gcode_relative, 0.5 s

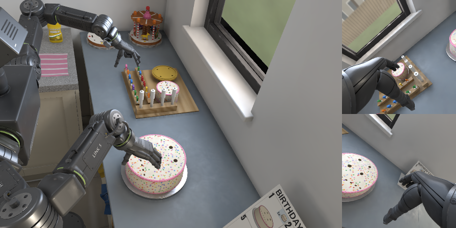R 462 -180 1181, 0 0 -100, 100 0 0, 81, tips 13 -10 103, 18 89 104, 3 90 105, -11 90 102, -24 88 86. L 452 389 1155, 3 -9 -100, -99 -11 -2, 81, tips 13 11 103, 20 -89 104, 5 -90 105, -8 -33 56, -18 -33 51. Base. Camera 371 -753 1909, 20 72 -67, 98 -16 12

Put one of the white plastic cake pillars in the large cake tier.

T2 G91 G1 X13.5 Y3.8 Z-28.8 A-5.4 B-0.4 C-5.6 S80.6
